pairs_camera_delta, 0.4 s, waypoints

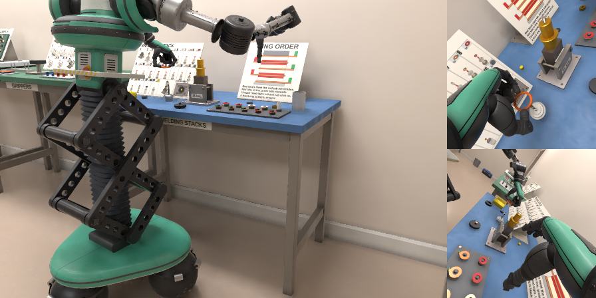R 99 -384 1457, -33 79 52, -72 -56 40, 96, tips 15 -12 123, 21 106 124, 4 106 125, -13 107 122, -28 104 102. L -271 -374 1691, 7 98 18, -89 14 -43, 20, tips 16 -21 106, 17 -70 107, 6 -44 73, -10 -40 65, -21 -39 59. Base. Camera 1049, -1 -95 -30

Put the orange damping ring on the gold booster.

R: position x=+0 y=+0 z=+0 rotation rx=+0.1 ry=+0.0 rz=+0.0 thumb thumb_x=+0 thumb_y=+0 thumb_z=+0 index index_x=+0 index_y=+0 index_z=+0 middle middle_x=+0 middle_y=+0 middle_z=+0 ring ring_x=+0 ring_y=+0 ring_z=+0 | L: position x=+105 y=-56 z=-37 rotation rx=+0.0 ry=-4.2 rz=-1.2 grip=-1 thumb thumb_x=+0 thumb_y=+0 thumb_z=+0 index index_x=+0 index_y=+1 index_z=+0 middle middle_x=+0 middle_y=+0 middle_z=+0 ring ring_x=+0 ring_y=+0 ring_z=+1 little little_x=+0 little_y=+0 little_z=+1
